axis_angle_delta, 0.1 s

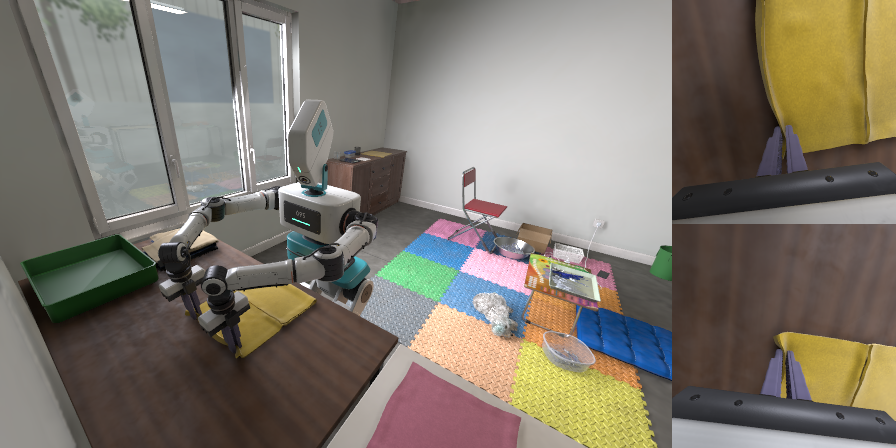R 569 -99 775, -10 0 -99, -99 -1 10, 8. L 564 126 776, -10 -1 -99, -99 -1 10, 8. Base. Camera 880 735 1478, -73 -55 -41, -62 79 3

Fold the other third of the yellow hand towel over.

right position: -0.1 0.0 -0.1; rotation: 0.16 -0.97 0.19 0.3; gripper: 0.7
left position: 0.0 0.0 -0.2; rotation: 0.96 -0.27 -0.08 0.3; gripper: 0.8
base: 0.0 0.0 0.0
